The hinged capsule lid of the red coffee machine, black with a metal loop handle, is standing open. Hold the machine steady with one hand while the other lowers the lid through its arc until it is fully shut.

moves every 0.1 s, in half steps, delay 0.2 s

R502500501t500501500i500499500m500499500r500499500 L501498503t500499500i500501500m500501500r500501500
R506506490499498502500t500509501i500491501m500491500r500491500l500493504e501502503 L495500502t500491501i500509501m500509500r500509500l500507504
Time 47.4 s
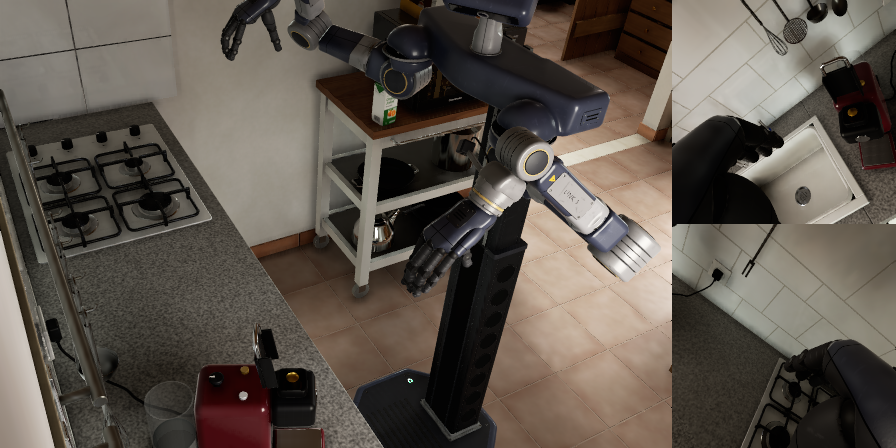C538 R460667625500600500412500452096t515488623i521606624m504606625r487607622l472604602e490676686 L551689465500600500588500548096t515512623i521394624m504394625r487393622l472396602e634687483

R512516470497496503500t500511501i500487501m500488500r500488500l500491505e503498503 L487502501499502502500t500489501i500513501m500512500r500512500l500509505
R516526448494494504500t500515501i500486501m500488500r500488500l501491504e508496512 L474506501499506504500t500485501i500514501m500512500r500512500l500509504
R520536428491490507500t500513500i500488500m500488500r500488500l501490504e510492513 L463508501498508506500t500487500i500512500m500512500r500512500l501510504
R523544414491488507500t500513500i500488500m500488500r500488500l500492503e500496500 L457510500497508507500t500487500i500512500m500512500r500512500l501508503
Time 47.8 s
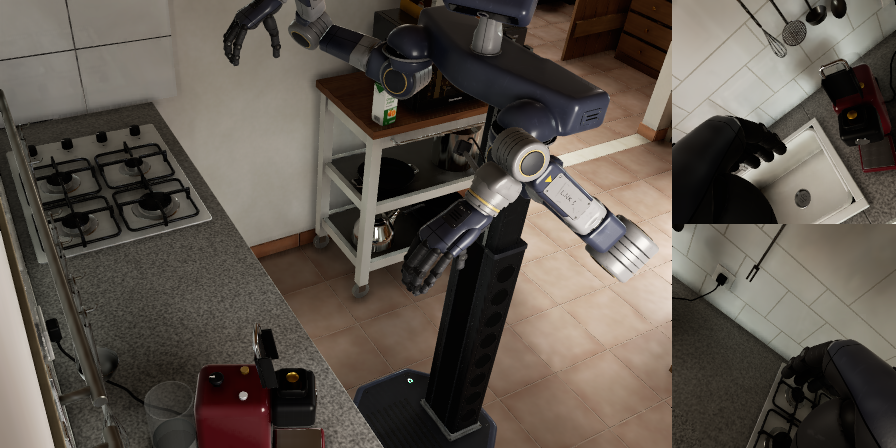C538 R461670620499600499413498450083t515497624i521595625m504597625r487597622l472597606e491676687 L549690465499600500588501547084t515503624i521405625m504403625r488403622l472403606e633687483

R525548409489488506500t500513500i500489500m500488500r500488500l500487502e487506484 L453512499499508508500t500487500i500511500m500512500r500512500l500513502
R527550405488488508500t500513500i500488500m500488500r500488500l500487501e476518469 L453512499499508508500t500489500i500510500m500512500r500512500l500513501
R526550407488486508500t500501500i500499500m500499500r500494500l500493499e471524459 L452510501497508507500t500496500i500505500m500505500r500505500
R526550407488486508500t501509499i500495499m500498499r500494500l500496499e467534453 L452512501497508507500t500498500i500504500m500505500r500505500l500502499
